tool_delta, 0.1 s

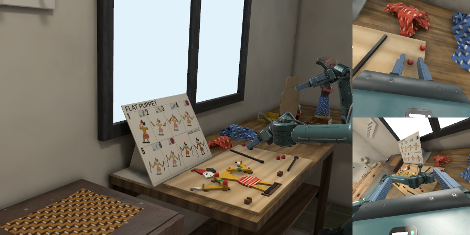R 585 195 1664, -90 29 -33, -20 40 89, 110. L 365 482 1646, -60 68 41, 57 0 82, 33. Base. Camera 514, 1 22 98, 100 -4 0

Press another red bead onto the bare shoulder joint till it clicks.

L498500501 B500500500
